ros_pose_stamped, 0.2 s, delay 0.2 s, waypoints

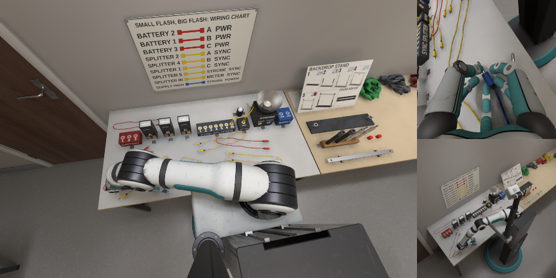R 254 378 788, 6 -77 -63, -4 63 -77, 31, tips 0 -23 147, 22 -7 147, 14 19 146, -15 19 147, -22 -7 147. Base. Camera 2 181 1741, 44 -8 -89, -17 -99 0
pose: {position: {x: 0.2536, y: 0.3784, z: 0.7881}, orientation: {x: -0.032, y: 0.903, z: -0.429, w: 0.019}}
gripper: {position: 0.0310}
thumb: {thumb_x: 0.0000, thumb_y: -0.0232, thumb_z: 0.1467}
index: {index_x: 0.0219, index_y: -0.0071, index_z: 0.1468}
middle: {middle_x: 0.0137, middle_y: 0.0188, middle_z: 0.1465}
ring: {ring_x: -0.0147, ring_y: 0.0191, ring_z: 0.1471}
little: {little_x: -0.0222, little_y: -0.0071, little_z: 0.1468}
base: {forward: 0.0000, left: 0.0000, turn_left: 0.000}

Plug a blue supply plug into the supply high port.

pose: {position: {x: 0.2538, y: 0.3774, z: 0.7859}, orientation: {x: -0.033, y: 0.901, z: -0.432, w: 0.018}}
gripper: {position: 0.0264}
thumb: {thumb_x: 0.0000, thumb_y: -0.0156, thumb_z: 0.1467}
index: {index_x: 0.0135, index_y: -0.0043, index_z: 0.1461}
middle: {middle_x: 0.0137, middle_y: 0.0198, middle_z: 0.1465}
ring: {ring_x: -0.0137, ring_y: 0.0191, ring_z: 0.1471}
little: {little_x: -0.0138, little_y: -0.0043, little_z: 0.1461}
base: {forward: 0.0008, left: -0.0006, turn_left: 0.001}
